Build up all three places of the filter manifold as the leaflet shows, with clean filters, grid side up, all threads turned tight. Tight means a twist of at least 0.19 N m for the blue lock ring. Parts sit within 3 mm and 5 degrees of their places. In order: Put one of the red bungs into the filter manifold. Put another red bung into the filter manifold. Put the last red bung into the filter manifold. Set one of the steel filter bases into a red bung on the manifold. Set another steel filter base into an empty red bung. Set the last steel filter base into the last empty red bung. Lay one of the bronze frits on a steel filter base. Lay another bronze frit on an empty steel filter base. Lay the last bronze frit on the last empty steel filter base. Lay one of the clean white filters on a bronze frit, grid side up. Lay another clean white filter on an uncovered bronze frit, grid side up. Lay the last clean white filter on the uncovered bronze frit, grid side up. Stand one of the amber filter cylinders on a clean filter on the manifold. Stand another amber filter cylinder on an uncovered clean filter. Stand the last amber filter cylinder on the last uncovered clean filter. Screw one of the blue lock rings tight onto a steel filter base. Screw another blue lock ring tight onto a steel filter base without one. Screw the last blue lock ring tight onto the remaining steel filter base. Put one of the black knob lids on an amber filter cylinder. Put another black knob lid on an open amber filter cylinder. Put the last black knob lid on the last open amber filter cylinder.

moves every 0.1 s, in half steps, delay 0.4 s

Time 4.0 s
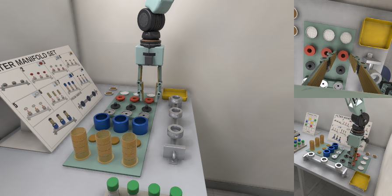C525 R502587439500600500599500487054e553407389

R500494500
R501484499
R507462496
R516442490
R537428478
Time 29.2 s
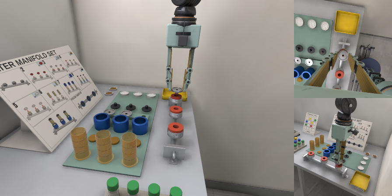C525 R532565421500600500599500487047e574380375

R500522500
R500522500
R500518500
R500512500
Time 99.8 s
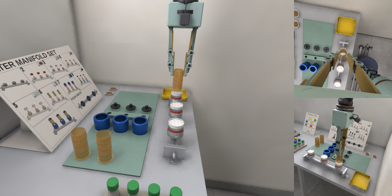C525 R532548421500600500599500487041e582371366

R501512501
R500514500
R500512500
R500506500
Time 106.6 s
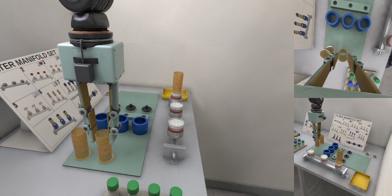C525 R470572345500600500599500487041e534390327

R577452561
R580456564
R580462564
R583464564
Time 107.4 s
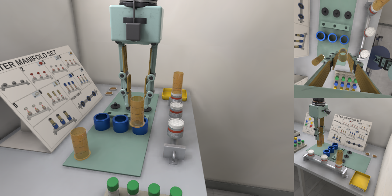C525 R497552367498600499599502487041e560372338

R580486564
R572494558
R553506543
R534512526
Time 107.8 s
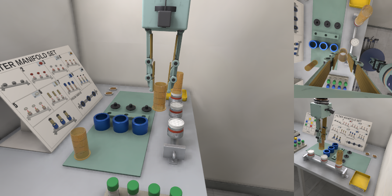C525 R513547379498600499599502487041e571367342

R515512513
R506508506
hold
hold
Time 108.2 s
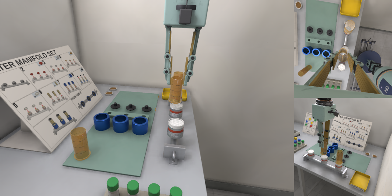C525 R527547391498600499599501487041e580365350

hold
R500504500501500499500
R500508500
R501514499
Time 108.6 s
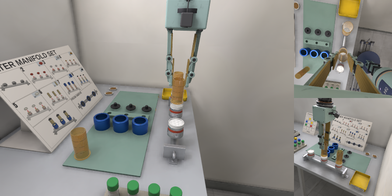C525 R528548391500600500599500487041e579365350

R501514499
R500510500
R500504500
R500502500
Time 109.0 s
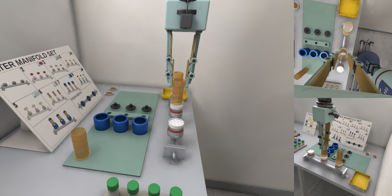C525 R528549391500600500599500487041e578366351

hold
hold
R500500500500500500513
hold
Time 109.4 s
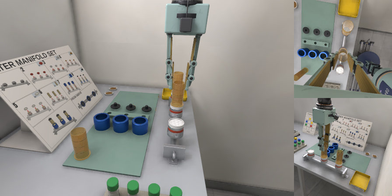C525 R528551391500600500599500487041e577367351

hold
hold
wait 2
R500498500
R500492500
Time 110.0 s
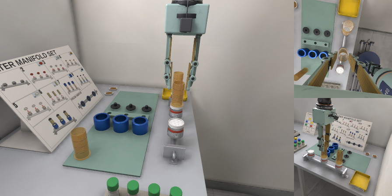C525 R528551391500600500599500487054e577367351

R500476500
R496458499
R480454489
R452466474
R427482460
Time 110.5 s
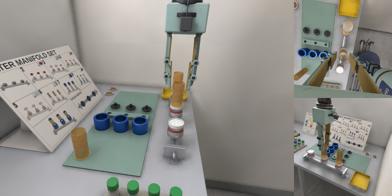C525 R528550391500600500599500487054e578366351

R413496451
R407504448
R404508448
R406514447
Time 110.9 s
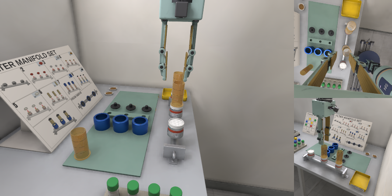C525 R519541386500600501599500486054e578363344

R406518447
R408520447
R407522449
R406526447
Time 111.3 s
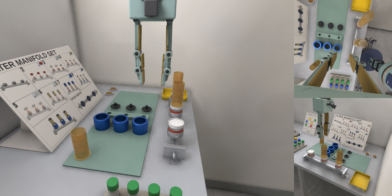C525 R502542376502600501599498487054e569367339

R407528449
R408530450
R410536451
R414542453
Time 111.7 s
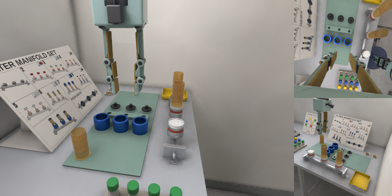C525 R479547363502600501599498487054e552376333

R424544457
R442542467
R465538481
R484528493
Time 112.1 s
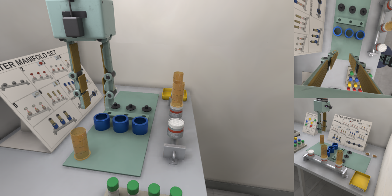C525 R461554353502600501599498487054e539386328

R494516500
R499506501499500504500
hold
hold
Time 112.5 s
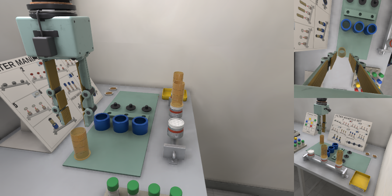C525 R452562348502600501599498487054e531393326

hold
R500508500
R499516501
R497528500
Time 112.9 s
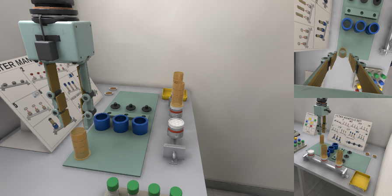C525 R452562348500600500599500487054e531393327

R499534501
R500538500
R500536500
R500522500
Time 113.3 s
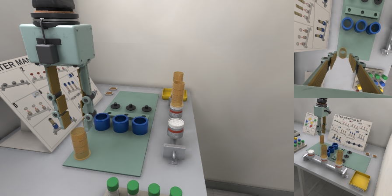C525 R452565348500600500599500487054e529394327

R500512500
hold
hold
hold
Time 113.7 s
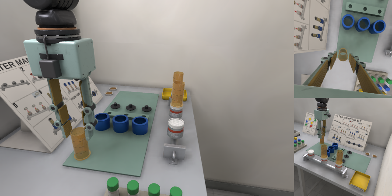C525 R451572348500600500599500487054e526398328

R500500500500500500484
hold
hold
hold
R500498500
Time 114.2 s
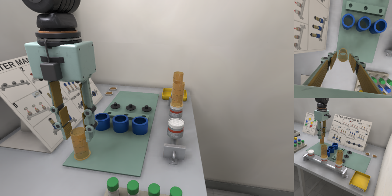C525 R451573348500600500599500487054e526399328

R500494500
R503486500
R520470503
R538454507
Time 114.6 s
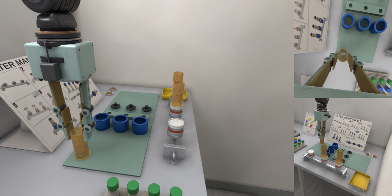C525 R451573348500600500599500487041e526399328

R562444512
R583446513
R597450516
R600454519
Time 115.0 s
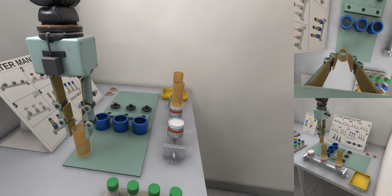C525 R455567349499600500599501487041e531393328

R600462519
R602464518
R602466518
R605470518
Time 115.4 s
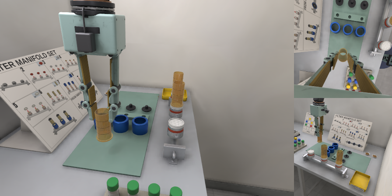C525 R475556352497600500599503487041e546379329

R606474519
R603478519
R599484518
R589494516
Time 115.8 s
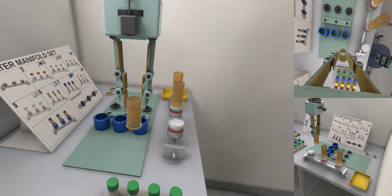C525 R497549356498600500599502487041e562368330

R565506512
R540512509
R518512504
R507508501
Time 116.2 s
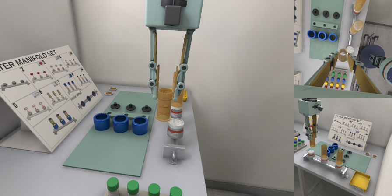C525 R515545360498600500599502487041e573362331

R500504500
hold
hold
R500504500
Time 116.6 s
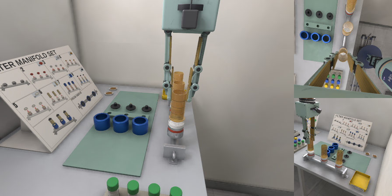C525 R523548362500600500599500487041e576361333

R500508500
R500512500
R501514499
R500512500
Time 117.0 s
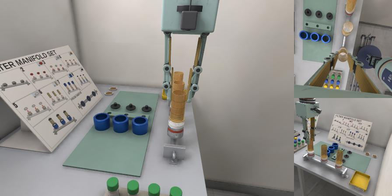C525 R523548362500600500599500487041e576362334

hold
hold
R500500500
hold
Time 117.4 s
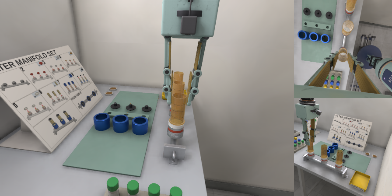C525 R523551361500600500599500487041e574363335

hold
R500500500500500500530
hold
hold
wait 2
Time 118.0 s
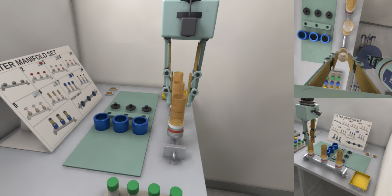C525 R523551362500600500599500487042e574363335

hold
R500498500
R500492500
R500474500500496500500
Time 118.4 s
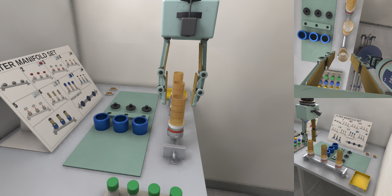C525 R523551362500600500599500487071e574363335

R499452501500488500500
R486444511500472500500
R462458527500452500500
R438488542499434499500
R428520549499424499500
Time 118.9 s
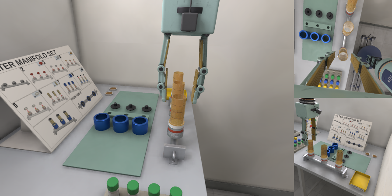C525 R523545362500600500600500491071e578360332

R426546550500420500500
R430562546501420501500
R439572541503420503500
R446582536501420504500
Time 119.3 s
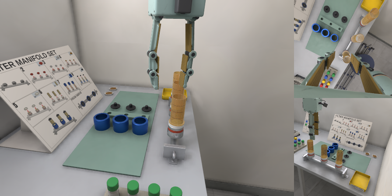C525 R514540368500600500596500528071e578360333

R459586529501422504500
R472586522501426504500
R483574511503440506500
R493556507503460506500
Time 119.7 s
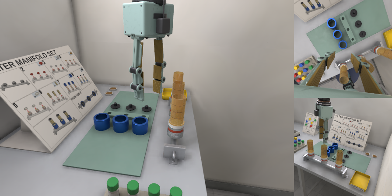C525 R498556378502600499558500582071e558376345

R499534501503478503500
R501516501
R500508500
hold
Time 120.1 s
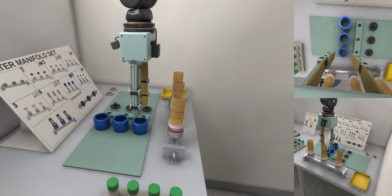C525 R494572381501600499517501599071e547386351

hold
hold
R500508500
R499518501
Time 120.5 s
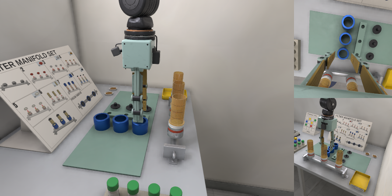C525 R494574381500600500513500599071e546387352

R499528501
R499534501
R500538500
R500536500
R500524500
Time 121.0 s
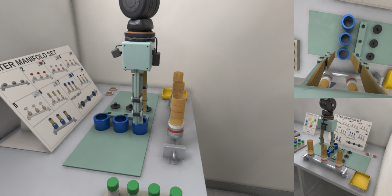C525 R494576381500600500513500599071e544390353

R500512500
hold
hold
R500500500
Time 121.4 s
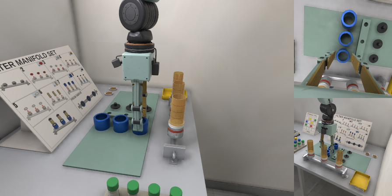C525 R494584381500600500513500599071e540394355

hold
R500500500500500500480
hold
hold
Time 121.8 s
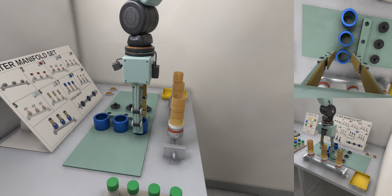C525 R494585381500600500513500599071e540395355

hold
hold
hold
hold
R500496500500500500490
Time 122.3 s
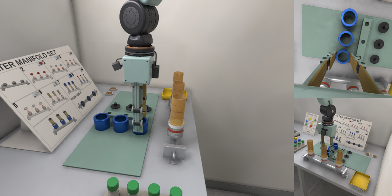C525 R494585381500600500513500599058e540395355

R500488500500496500500
R501466501500480500500
R503444503500462500500
R507418507499444499500
R513408513499432499500
R520404520499426499500
R527406527500424500500
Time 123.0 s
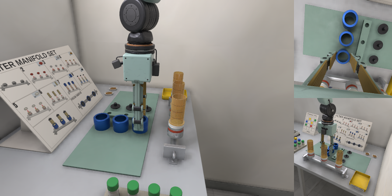C525 R494580381500600500503500600058e544390353

R534414534500424497500
R539422543500426497500
R545432548500428497500
R552442553501432499500
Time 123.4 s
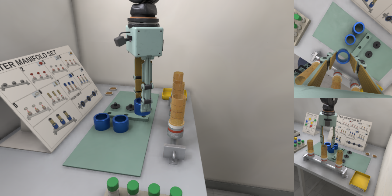C525 R497561384499600500453500588058e558378350

R555454556501432499500
R556462557501432499500
R559470560500432497500
R560478561500434497500
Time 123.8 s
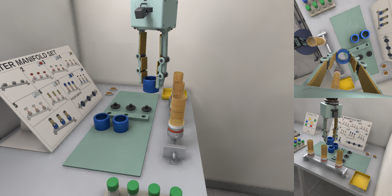C525 R506544394499600500414500551058e571369350

R560486561503436497500
R559496560503438497500
R553504554503442497500
R538512541501458499500
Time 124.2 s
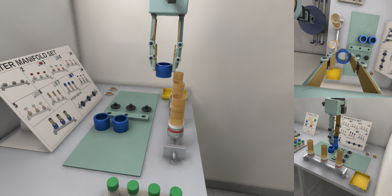C525 R518536406499600499400499502058e581366355

R524514524501476499500
R510512510504490499500
R503506503
R500502500501500499500
